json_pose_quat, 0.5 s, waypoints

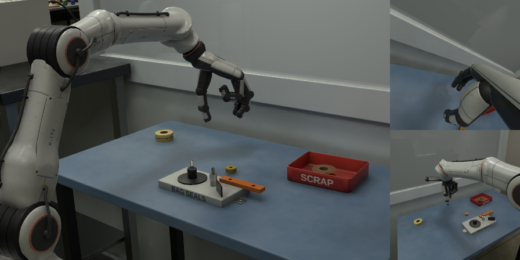R 742 89 128, 0 -1 -100, 90 -43 1, 71, tips 21 20 177, 34 113 178, 9 113 178, -14 57 94, -31 55 85. Base. Camera -379 -959 569, 66 69 -30, 71 -70 -5
{"arm": {"position": [0.742, 0.089, 0.128], "rotation": [0.006, 0.846, 0.533, -0.001], "gripper": 0.071, "thumb": [0.021, 0.020, 0.177], "index": [0.034, 0.113, 0.178], "middle": [0.009, 0.113, 0.178], "ring": [-0.014, 0.057, 0.094], "little": [-0.031, 0.055, 0.085]}, "base": [0.000, 0.000, 0.000]}

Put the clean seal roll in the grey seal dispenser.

{"arm": {"position": [0.730, 0.289, 0.122], "rotation": [0.003, 0.804, 0.594, 0.001], "little": [-0.030, 0.056, 0.084]}}
